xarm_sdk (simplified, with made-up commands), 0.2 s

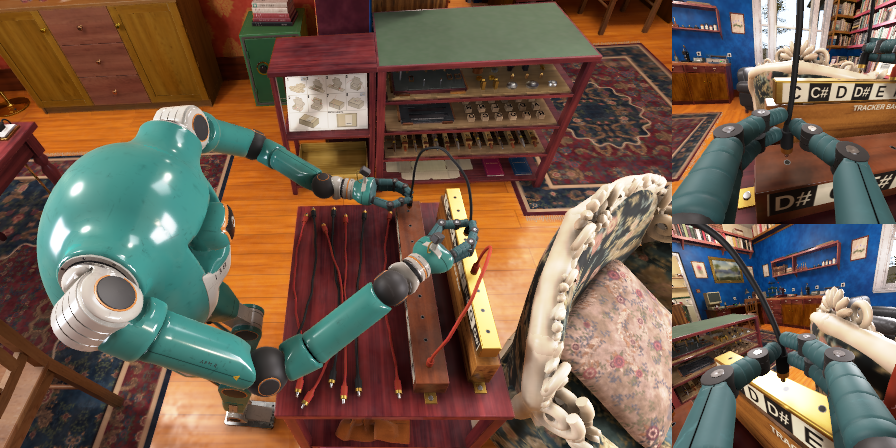R 705 45 198, 76 64 4, 65 -76 -4, 1, tips 0 -11 145, 12 4 147, -12 10 146. L 590 232 110, 98 -20 0, -20 -98 -1, 3, tips 0 14 145, 12 -4 147, -12 -9 147. Base. Camera 474 -530 888, -7 65 -76, 100 4 -6
right.set_servo_cartesian([704.5, 44.8, 198.1, -50.3, -86.7, -89.5])
right.set_gripper_position(8)
right.move_thumb(0.0, -11.5, 144.8)
right.move_index(11.5, 3.9, 146.6)
right.move_middle(-11.5, 9.8, 146.1)
left.set_servo_cartesian([590.5, 232.4, 110.3, -103.8, -89.2, -87.5])
left.set_gripper_position(21)
left.move_thumb(0.0, 13.7, 145.4)
left.move_index(11.5, -4.4, 146.8)
left.move_middle(-11.5, -8.7, 146.9)
base.move(0.0, 0.0, 0.0)

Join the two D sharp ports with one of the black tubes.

right.set_servo_cartesian([703.9, 42.3, 190.9, -41.6, -87.4, -98.2])
right.set_gripper_position(0)
right.move_thumb(0.0, 9.1, 134.4)
right.move_index(11.5, -12.7, 137.7)
right.move_middle(-11.5, -5.9, 139.2)
left.set_servo_cartesian([591.1, 232.3, 103.1, -192.3, -88.7, 0.9])
left.set_gripper_position(0)
left.move_thumb(0.0, 3.7, 141.3)
left.move_index(11.5, 4.1, 143.1)
left.move_middle(-11.5, 0.1, 143.1)
base.move(0.1, 0.0, 0.0)
